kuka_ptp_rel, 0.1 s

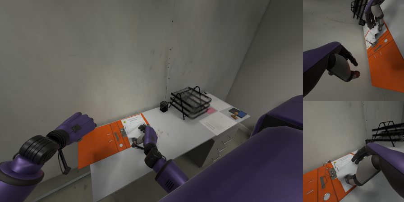R joints -7 3 -18 108 -47 -43 104, 754 -246 51, 73 31 -61, 54 -80 25, 86, tips 27 26 218, 37 138 220, 7 137 219, -22 139 213, -48 142 191. L joints 32 27 -43 119 16 -61 -19, 788 105 245, 68 13 -72, -38 90 -20, 7, tips 26 -47 218, 37 -97 219, 10 -62 126, -16 -58 117, -34 -59 109. Torso joints 552. Camera 119 -41 857, 72 -38 -57, -46 -89 1

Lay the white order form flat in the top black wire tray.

R: PTP_REL {A1 0.63, A2 2.13, A3 -1.66, A4 0.14, A5 -0.01, A6 -0.88, A7 0.23}
R: GRIP(77.9)
R: SET_thumb({thumb_x 0.0, thumb_y 0.9, thumb_z 0.0})
R: SET_index({index_x 0.0, index_y -1.0, index_z 0.0})
R: SET_middle({middle_x 0.0, middle_y -1.3, middle_z 0.0})
R: SET_ring({ring_x 0.0, ring_y -1.2, ring_z 0.0})
R: SET_little({little_x 0.0, little_y -1.2, little_z -0.1})
